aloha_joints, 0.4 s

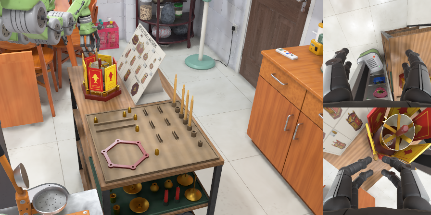R joints -49 52 15 30 123 128 -29, 497 216 192, 7 -20 -98, -86 -51 4, 22, tips 18 -19 147, 18 19 147, -18 18 146, -18 -18 147. L joints 43 -17 67 63 119 149 -131, 373 468 169, 0 0 -100, 89 -46 0, 126, tips 18 74 147, 18 -74 147, -18 -74 147, -18 74 147. Torso joints 833. Base. Camera -231 -1422 1028, 49 67 -56, 82 -56 4
[0.745, -0.302, 1.164, 1.106, 2.085, 2.592, -2.279, 1.00, 0.018, 0.074, 0.147, 0.018, -0.074, 0.147, -0.018, -0.074, 0.147, -0.018, 0.074, 0.147, -0.862, 0.909, 0.253, 0.517, 2.154, 2.228, -0.503, 0.17, 0.018, -0.019, 0.147, 0.018, 0.019, 0.147, -0.018, 0.018, 0.146, -0.018, -0.018, 0.147, 0.833, 0.000, 0.000, 0.000]

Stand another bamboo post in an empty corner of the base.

[0.745, -0.303, 1.165, 1.107, 2.085, 2.593, -2.279, 1.00, 0.018, 0.074, 0.147, 0.018, -0.074, 0.147, -0.018, -0.074, 0.147, -0.018, 0.074, 0.147, -0.851, 0.834, 0.428, 0.505, 2.039, 2.381, -0.649, 0.17, 0.018, -0.020, 0.146, 0.018, 0.019, 0.147, -0.018, 0.019, 0.146, -0.018, -0.019, 0.147, 0.833, 0.000, 0.000, 0.000]
